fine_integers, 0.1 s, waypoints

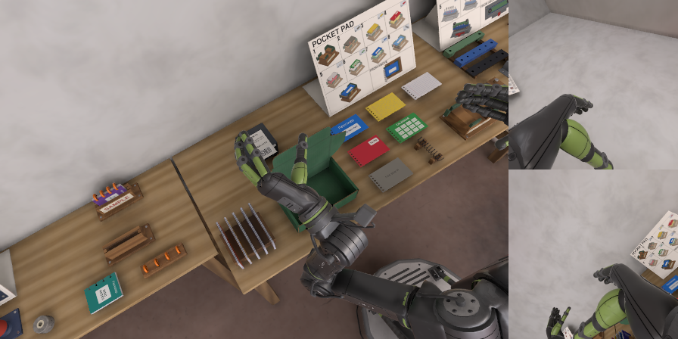R 312 57 569, 29 95 11, 96 -29 -2, 96, tips 15 -12 123, 21 106 124, 4 106 125, -13 107 122, -28 104 102. L 449 391 571, 94 -30 15, -21 -88 -42, 96, tips 15 12 123, 21 -106 124, 4 -106 125, -13 -107 122, -28 -104 102. Base. Camera 142 491 1070, 47 -8 -88, -41 -90 -15
31201,5693,56879,-13369,-9684,-14616,9600,1494,-1201,12307,2112,10563,12425,395,10631,12533,-1255,10666,12163,-2814,10435,10223,44865,39082,57090,-18450,7217,-23089,9600,1504,1196,12310,2112,-10563,12425,396,-10616,12531,-1256,-10692,12153,-2815,-10436,10223,0,0,0

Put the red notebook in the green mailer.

31246,5476,56908,-13368,-9693,-14622,9600,1492,-1200,12307,2112,10562,12425,393,10631,12533,-1256,10666,12164,-2814,10434,10224,44897,38870,57181,-18436,7209,-23101,9600,1502,1195,12310,2112,-10562,12425,396,-10616,12531,-1257,-10692,12153,-2816,-10436,10223,-304,3600,202
